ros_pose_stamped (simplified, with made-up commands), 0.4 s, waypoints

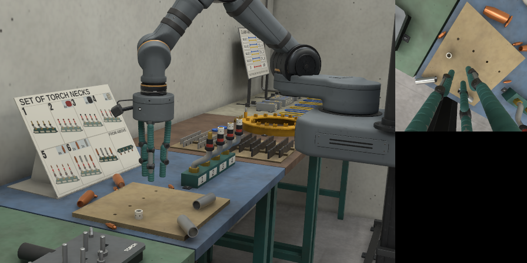R 488 227 102, 0 -1 -100, 98 -18 0, 36. Base. Camera -125 1324 475, 40 -89 -21, -91 -42 3
pose: {position: {x: 0.4885, y: 0.2272, z: 0.1018}, orientation: {x: 0.768, y: 0.640, z: -0.004, w: 0.004}}
gripper: {position: 0.0357}
base: {forward: 0.0000, left: 0.0000, turn_left: 0.000}

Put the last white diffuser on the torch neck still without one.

pose: {position: {x: 0.4935, y: 0.2839, z: 0.0537}, orientation: {x: 0.777, y: 0.630, z: 0.000, w: 0.003}}
